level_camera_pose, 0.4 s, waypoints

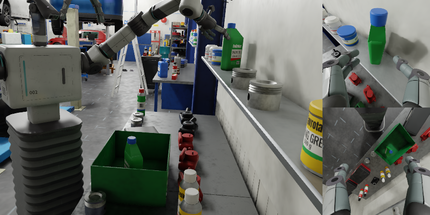R -291 -37 1053, 0 100 0, 76 0 66, 126, tips 0 -75 146, 12 74 147, -12 74 147. L 273 13 1316, 69 52 51, 60 0 -80, 78, tips 0 49 146, 12 -47 147, -12 -47 147. Camera 676, 1 27 96, 100 -5 0
R427491513500600500576500566126t500500500i500500500m500500500 L568503579569552551560500420078t500500500i500500500m500500500

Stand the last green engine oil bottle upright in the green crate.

R427491514500600500576500566126 L583505590566560546557500418079t500499500i500501500m500501500
